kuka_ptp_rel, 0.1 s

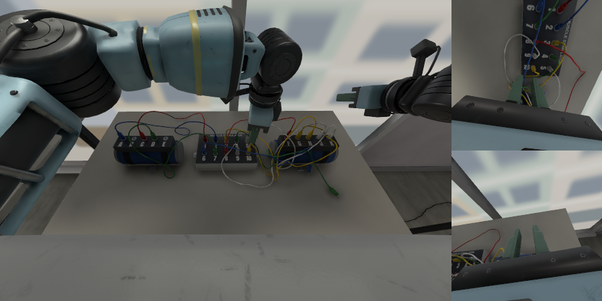R joints 141 76 -113 125 51 -51 -120, 564 -351 1044, 81 6 -58, 8 -100 0, 25. L joints 128 -2 -97 78 103 -87 -20, 475 -79 979, 1 4 -100, 99 -16 0, 18. Torso joints 409. Base. Head 0 54. Camera 185 -1 1305, 59 0 -81, 0 -100 0

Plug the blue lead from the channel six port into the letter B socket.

R: PTP_REL {A1 0.02, A2 0.09, A3 0.00, A4 -0.03, A5 0.06, A6 0.06, A7 -0.12}
L: PTP_REL {A1 -0.79, A2 -0.50, A3 -0.24, A4 -0.46, A5 -0.49, A6 0.71, A7 0.79}
